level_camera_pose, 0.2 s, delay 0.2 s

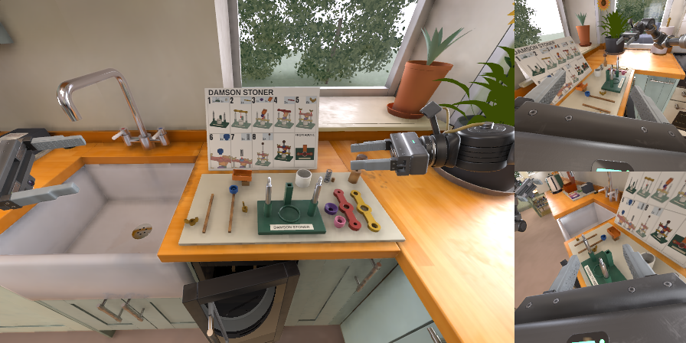R 240 249 380, -88 32 35, 38 2 92, 73. L -346 203 286, 91 7 41, 38 28 -88, 110. Base. Camera 510, 0 62 79, 100 0 0
R560562345412532535538502592073 L413551321591507541538528412110 B500500500

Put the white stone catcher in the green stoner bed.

R556581361433551553562501578073 L413551322
